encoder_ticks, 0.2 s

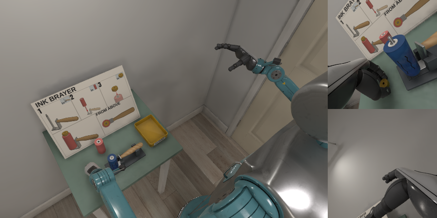R joints 6 39 1 127 -106 24 -121, 466 -191 419, 30 95 4, 93 -30 19, 96, tips 15 -12 123, 21 106 124, 4 106 125. L joints 13 38 -10 81 27 -51 21, 490 438 15, 0 -1 -100, -97 -25 0, 21, tips 15 -29 124, 24 -64 126, 6 -66 125. Torso joints 423. Base. Camera 77 450 976, 45 -40 -80, -60 -80 6
2112,2495,2062,3488,847,2325,670,96,15,-12,123,21,106,124,4,106,125,2194,2475,1937,2965,2352,1467,2284,21,15,-29,124,24,-64,126,6,-66,125,423,0,0,2048

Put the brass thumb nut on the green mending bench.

2112,2495,2062,3488,847,2325,670,96,15,-12,123,21,106,124,4,106,125,2194,2475,1937,2965,2352,1466,2284,20,15,-28,124,24,-65,126,6,-67,125,423,0,0,2048
